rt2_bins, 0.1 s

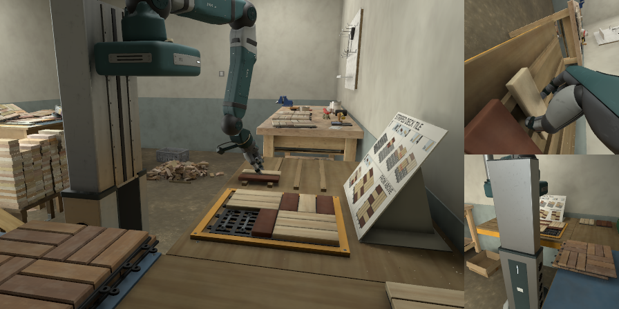R 309 362 27, 48 0 -88, 1 100 0, 25, tips 15 18 124, 15 74 125, 6 43 71. Base. Camera 483 -857 366, -22 95 -22, 97 23 0

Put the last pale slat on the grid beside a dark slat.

0 128 128 128 128 128 128 227 128 128 128 128 128 128 128 128 128 128 128 128
